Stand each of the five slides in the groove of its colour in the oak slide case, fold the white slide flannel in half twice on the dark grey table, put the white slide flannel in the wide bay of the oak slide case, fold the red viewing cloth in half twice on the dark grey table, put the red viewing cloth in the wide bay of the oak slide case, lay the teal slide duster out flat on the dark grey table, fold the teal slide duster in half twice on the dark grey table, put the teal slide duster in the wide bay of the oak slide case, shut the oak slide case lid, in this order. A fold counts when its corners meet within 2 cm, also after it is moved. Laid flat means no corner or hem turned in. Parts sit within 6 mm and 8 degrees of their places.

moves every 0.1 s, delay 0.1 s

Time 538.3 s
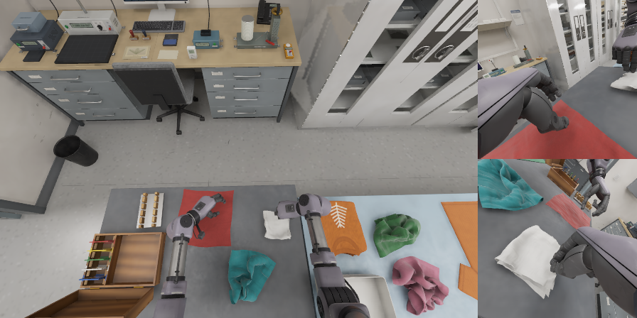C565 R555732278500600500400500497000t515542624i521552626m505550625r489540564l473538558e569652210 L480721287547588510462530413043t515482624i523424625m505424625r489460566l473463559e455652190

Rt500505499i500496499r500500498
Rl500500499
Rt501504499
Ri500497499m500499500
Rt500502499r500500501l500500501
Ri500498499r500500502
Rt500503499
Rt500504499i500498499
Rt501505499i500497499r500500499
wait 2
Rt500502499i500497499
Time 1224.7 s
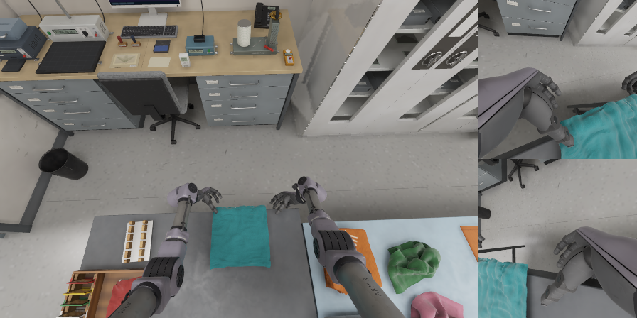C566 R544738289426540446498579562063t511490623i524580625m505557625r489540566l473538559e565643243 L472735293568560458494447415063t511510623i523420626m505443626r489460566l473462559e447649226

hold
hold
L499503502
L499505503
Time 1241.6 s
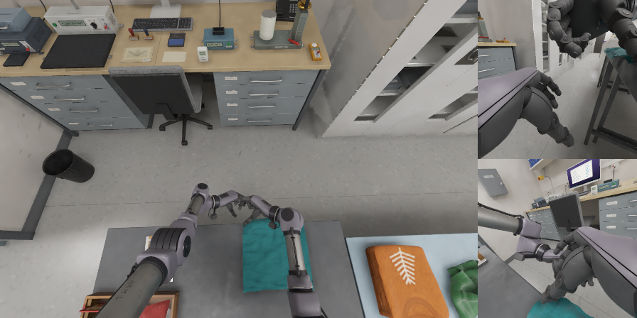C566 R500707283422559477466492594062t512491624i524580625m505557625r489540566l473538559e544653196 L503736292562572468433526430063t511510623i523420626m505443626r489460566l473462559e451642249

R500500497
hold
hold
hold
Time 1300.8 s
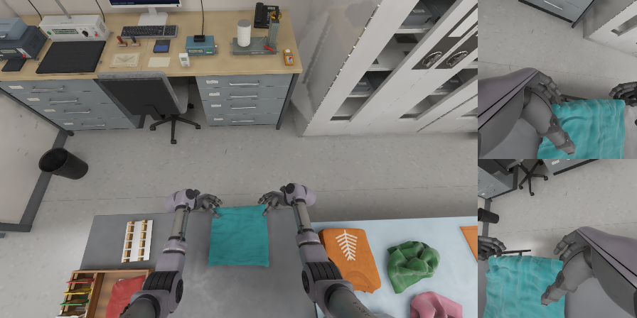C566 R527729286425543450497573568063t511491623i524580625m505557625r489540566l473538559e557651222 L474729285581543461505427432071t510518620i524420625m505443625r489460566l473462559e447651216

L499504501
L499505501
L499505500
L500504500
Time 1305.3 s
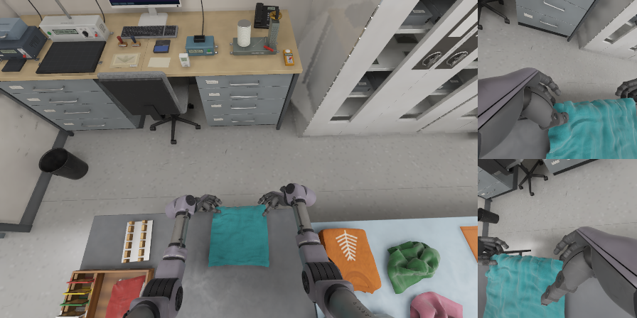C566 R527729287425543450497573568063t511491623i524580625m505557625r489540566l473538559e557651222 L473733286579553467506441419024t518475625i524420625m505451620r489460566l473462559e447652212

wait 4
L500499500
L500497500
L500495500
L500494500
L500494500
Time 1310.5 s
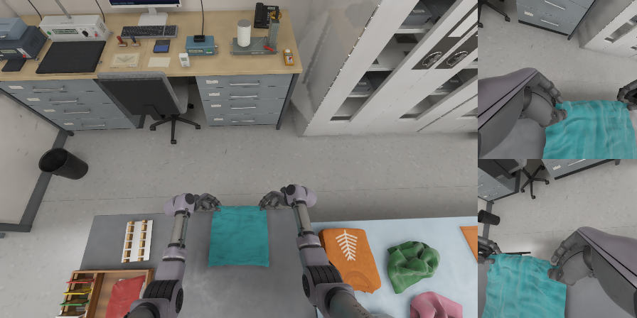C566 R527728287425545452497570571012t517531625i522559626m505556625r489540566l473538559e557651220 L473729286579552466506439421008t517469624i522440625m505451621r489460566l473462559e447652211

Rt498506500i499494500m500495500 Li500505500m500499503
Rt499506499i499493499m500494499 Lt499495500i499505500m500504501
Rt500506500i499493499m500494500 Lt499495500i499505500m500505500
Rt500506500 Lt500495500i499506500
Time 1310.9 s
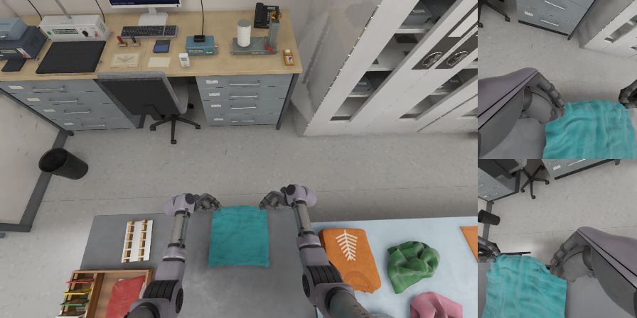C566 R527728287425545452497570571000t515538625i521552626m505550626r489540566l473538559e557651220 L473729286579552466506439421000t515462625i521446626m505450626r489460566l473462559e447652211

Rt501507499 Lt500494500i499506499
Rt501507498m500496498 Lt500492499
Rt502514495i499494498m500492496r500500498l500500498 Lt500493498m500504498
Rt502521492i499490496m500489493r500500497 Lt501485495i499507498m500509496r500500498l500500498
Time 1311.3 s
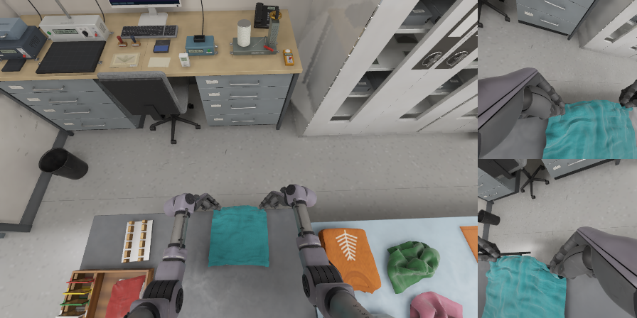C566 R527728287425545452497570571000t515540625i521549625m505549627r489540566l473538559e557651220 L473729286579552466506439421000t515461626i521451625m505450627r489460566l473462559e447652211

Rt503523491i499489496m500488493r500500497l500500497 Lt502478492i499510496m500512494r500500497
Rt503522491r500500497 Lt502476490i499511495m500513492r500500497l500500497
Rr500500497l500500498 Lr500500497
Rr500500497l500500498 Li499511495m500513493r500500497l500500498
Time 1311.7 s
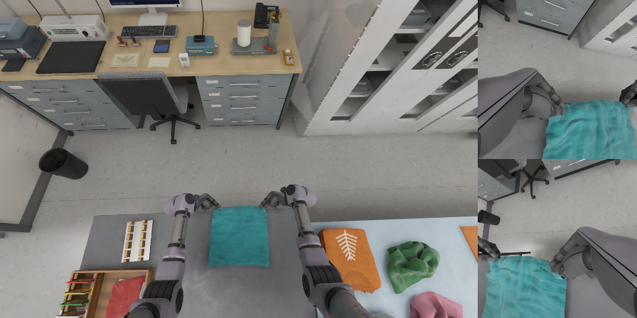C566 R527728287425545452497570571000t514541625i520548625m505548626r489540562l473538556e557651220 L473729286579552466506439421000t515460625i520452625m505451627r489460563l473462557e447652211

Rr500501497l500500498 Lr500500497l500500498
Rr500501497l500501498 Lr500500497l500500498
Rl500501498 Lr500499497l500499498
Rr500501498l500501498 Ll500499498
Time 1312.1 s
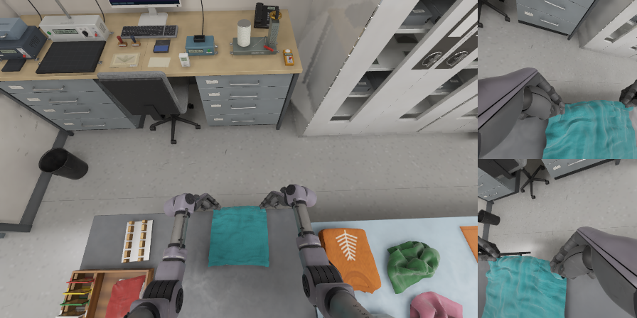C566 R527728287425545452497570571000t514541625i520548625m505548626r488541557l473538553e557651220 L473729286579552466506439421000t515460625i520452625m505451627r489460558l473462554e447652211

Rl500501498 Lr500499498l500499498
Rr500501499 Lr500499499l500499498
Rr500501499l500501499 Lr500499499
R500498500501500500500 L500497499501500499500r500498499l500499499
R500493500503500500500 L500492499503500499500
R500489499505500500500 L500489498504500500500
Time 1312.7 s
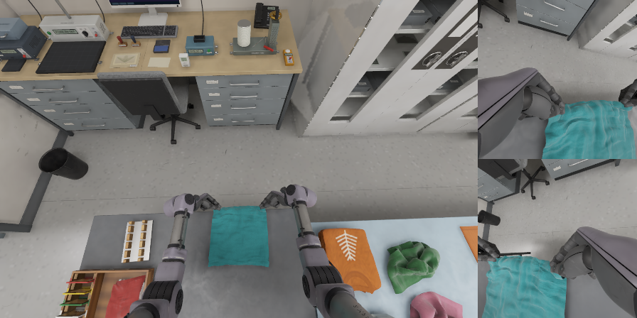C566 R527727287425546453497570572000t514541625i520548625m505548626r488543556l472540551e557651219 L473728286579551466505440420000t515460625i520452625m505451627r488457556l472460551e447652210

R500487499507500501500 L500487498505500500500
R500485499507500501500 L500485498506500500500
R500484499508501501500 L499484499506500500500
R500483498508501501500 L500483498506499500500
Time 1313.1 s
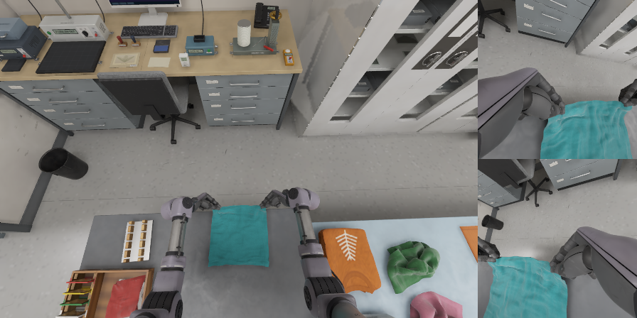C566 R527722287425549457497563577000t514541625i520548625m505548626r488543556l472540551e557652213 L473723285579554470506446416000t515460625i520452625m505451627r488457556l472460551e448653204

R500482498508500501500 L500482498507499500500
R500481498509500501500 L500482497508500500500
R499480498510500501500 L500480498508500499500
R499481496510500501500 L500480497508500499500
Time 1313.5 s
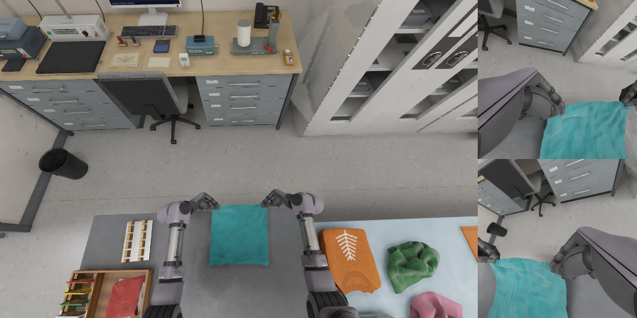C566 R527713286424554465497551586000t514541625i520548625m505548626r488543556l472540551e558653204 L473714285579558477507456410000t515460625i520452625m505451627r488457556l472460551e448653197

R500480496510500502500 L500479497508500500500
R500479496510500502500 L500479496508500500500
R500478497511501501500 L500478497509500500500
R500478498511501501500 L499478498509500500500
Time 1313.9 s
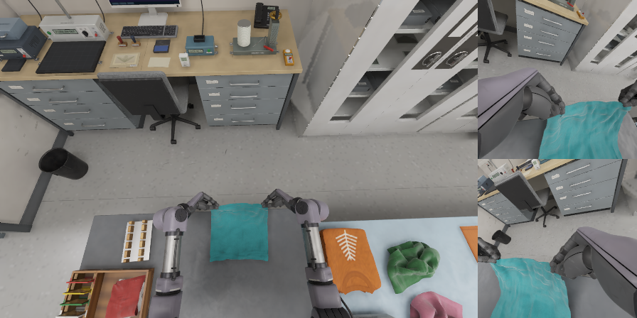C566 R527705285423558474496537593000t514541625i520548625m505548626r488543556l472540551e559653196 L473705283579560485507467406000t515460625i520452625m505451627r488457556l472460551e449652190

R500478498511500501500 L500478498509500499500
R501477499511500502500 L501477499509500499500
R500478498511500502500 L500477499509500500500
R500478499509500501500 L500478499507500500500
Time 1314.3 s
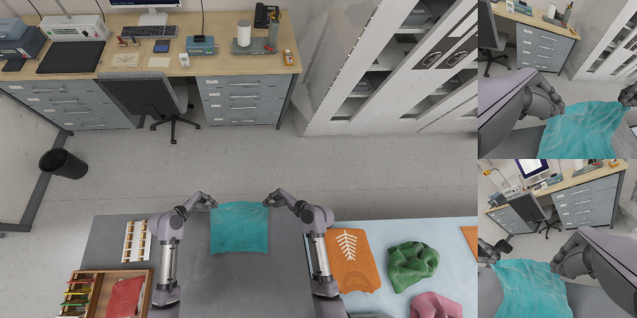C566 R527695285422560484496521598000t514541625i520548625m505548626r488543556l472540551e561651188 L473695283579561493507480402000t515460625i520452625m505451627r488457556l472460551e449651183

R500479500505500501500 L500478500505500499500
R500478501503500501500 L500477501
R500478501 L500477501
R500479501 L500478501m500511493
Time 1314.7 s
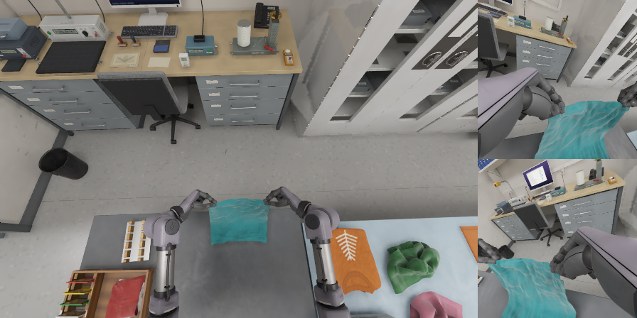C566 R527686285421561489496514599000t514541625i520548625m505548626r488543556l472540551e562650184 L473686283579561497507487401000t515459625i521452625m505452626r488457556l472460551e450650180

R500479501 L500479501
R500480501 L500479501500500500500
R500480501 L500479501
R500481501 L500481501
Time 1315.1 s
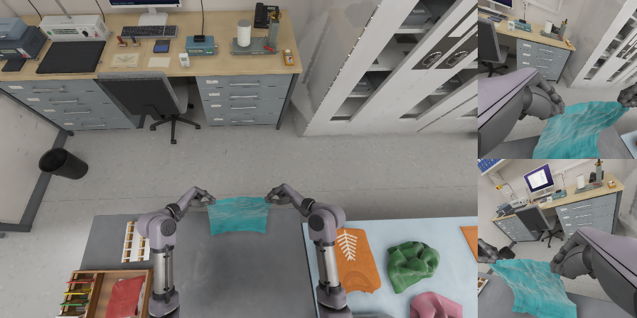C566 R527677285421560489496513599000t514541625i520548625m505548626r488543556l472540551e563650184 L473676283579562497507486401000t515459625i521451625m505452626r488457556l472460551e451650180

R500481501 L500481502
R500483502 L500482502
R500484503 L500483502
R500484503 L500484502
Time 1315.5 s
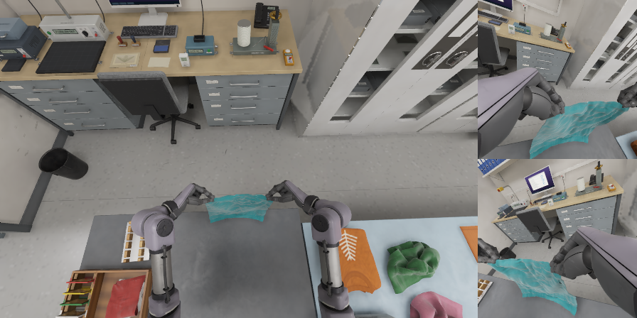C566 R527669286421560489496514599000t514541625i520548625m505548626r488543556l472540551e563651186 L473668284579562497507487401000t515459625i521451625m505452626r488457556l472460551e452651182

R500485502 L500485503
R500487502 L500487502
R500488502 L500488502
R500491501 L500491501
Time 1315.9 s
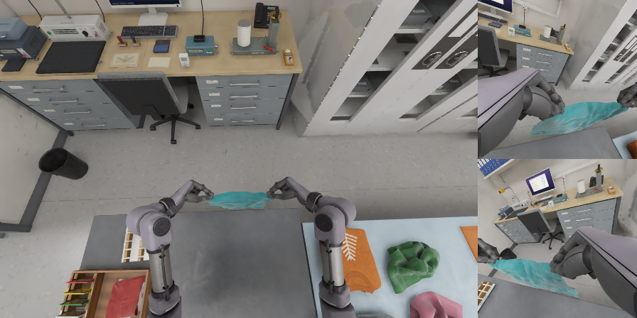C566 R527663287421560489496514599000t514541625i520548625m505548626r488543556l472540551e563651188 L473662285579561497507486401000t515459625i521451625m505452626r488457556l472460551e453651185

R500496501 L500496501
hold
hold
hold
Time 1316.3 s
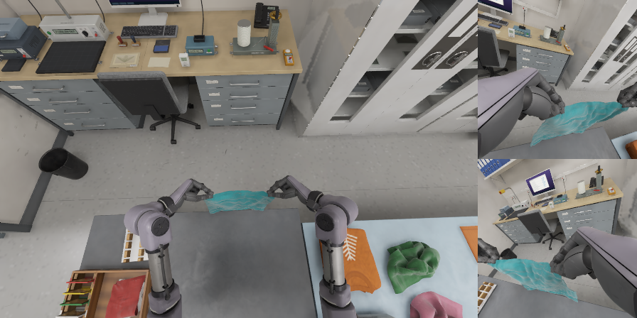C566 R527661287421560489496514599000t514541625i520548625m505548626r488543556l472540551e564651189 L473660285579561497507486401000t515459625i521451625m505452626r488457556l472460551e453651186

hold
hold
hold
hold
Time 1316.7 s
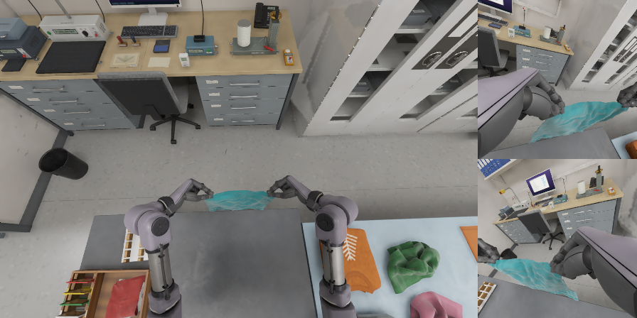C566 R527661287421560489496514599000t514541625i520548625m505548626r488543556l472540551e564651189 L473660285579561497507486401000t515459625i521451625m505452626r488457556l472460551e453651186

hold
hold
hold
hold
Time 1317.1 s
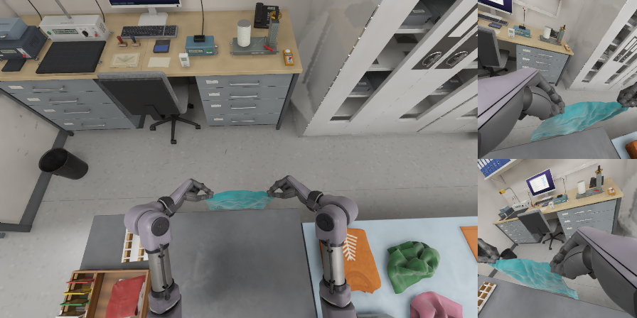C566 R527661287421560489496514599000t514541625i520548625m505548626r488543556l472540551e564651189 L473660285579561497507486401000t515459625i521451625m505452626r488457556l472460551e453651186

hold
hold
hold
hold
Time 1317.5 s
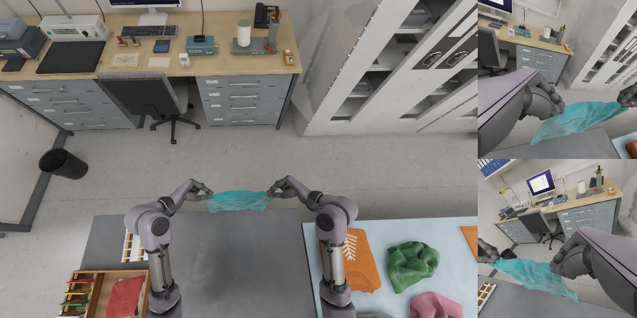C566 R527661287421560489496514599000t514541625i520548625m505548626r488543556l472540551e564651189 L473660285579561497507486401000t515459625i521451625m505452626r488457556l472460551e453651186

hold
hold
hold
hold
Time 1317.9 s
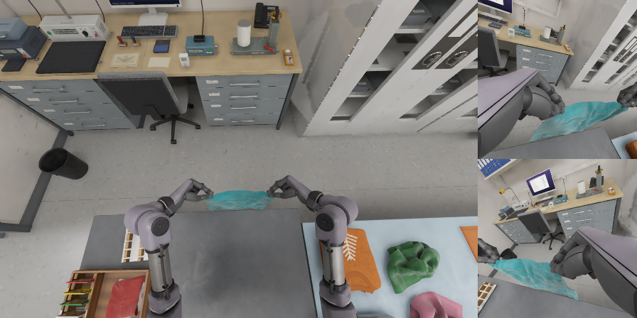C566 R527661287421560489496514599000t514541625i520548625m505548626r488543556l472540551e564651189 L473660285579561497507486401000t515459625i521451625m505452626r488457556l472460551e453651186

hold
R500501500
R500505501 L500505502
R500509502 L500510503501500500500
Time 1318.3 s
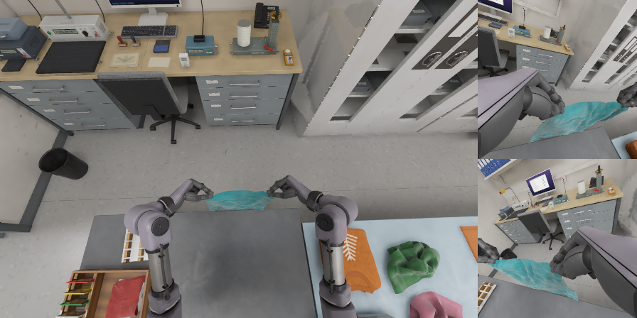C566 R527661287421560489496513599000t514541625i520548625m505548626r488543556l472540551e564651189 L473661285579561497507486401000t515459625i521451625m505452626r488457556l472460551e453651186

R500513503501500500500 L499513503
R500515502 L499515502501500500500
R500516501502501500500 L499516501501500500500
R500517501 L499517501502500500500
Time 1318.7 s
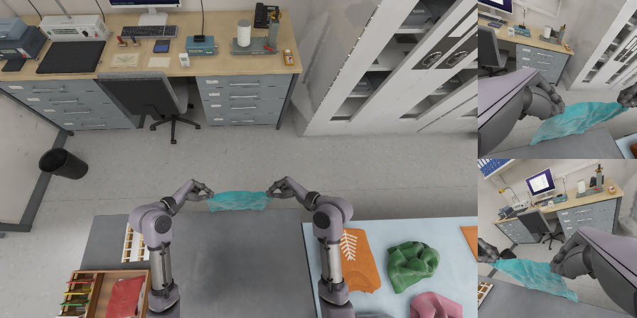C566 R527666288421560489496513599000t514541625i520548625m505548626r488543556l472540551e563651189 L472666287579561498507487401000t515459625i521451625m505452626r488457556l472460551e452651185

R500518501502500500500 L499518501502499501500
R500519501 L500519501502499501500
R501519500502500499500 L500519500502500500500
R500520500502500499500 L499520500502500500500
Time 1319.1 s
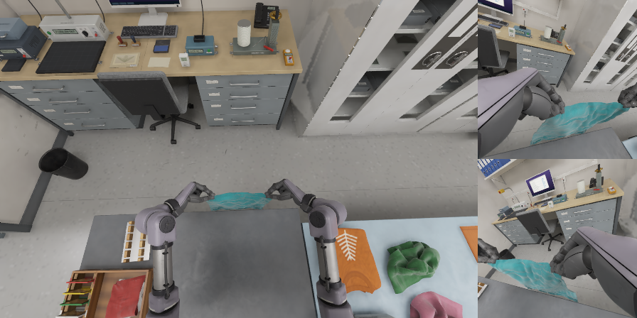C566 R527675289421561491496510599000t514541625i520548625m505548626r488543556l472540551e563651187 L472675287579562500507491401000t515459625i521451625m505452626r488457556l472460551e451651183

R500521500503500500500 L499521500503500500500
R501521500 L500521500503500500500
R501522499503501500500 L499522498503500501500
R500523498503501500500 L499523498503500501500
